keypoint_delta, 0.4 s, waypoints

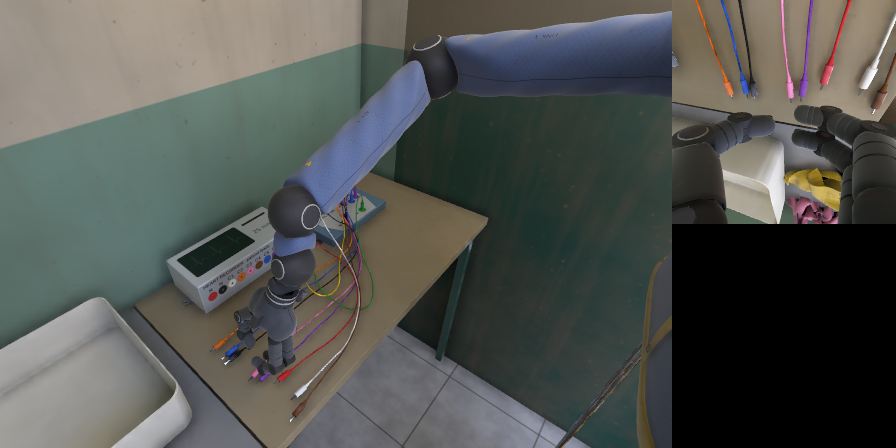R -187 690 468, -39 92 -4, 68 25 -69, 19, tips 0 -22 159, 15 20 160, -15 20 160. Base. Camera 778, -1 60 80, 100 2 0

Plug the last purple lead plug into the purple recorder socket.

R502505492495496496496498498t500500500i500500500m500500500 B500500500
